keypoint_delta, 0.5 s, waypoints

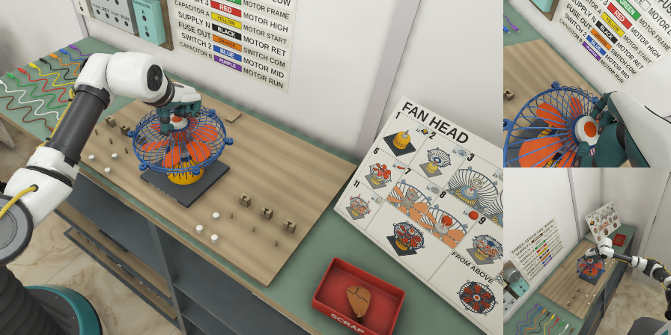R -156 554 657, 0 100 1, 43 -1 90, 23, tips 16 22 106, 16 75 107, 7 45 63, -10 42 56, -22 42 51. Base. Camera 731, 1 72 69, 100 -1 0

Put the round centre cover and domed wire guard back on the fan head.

R499505500499499496503499504t499496501i499504502m500500501r500499501l501499501 B500500500
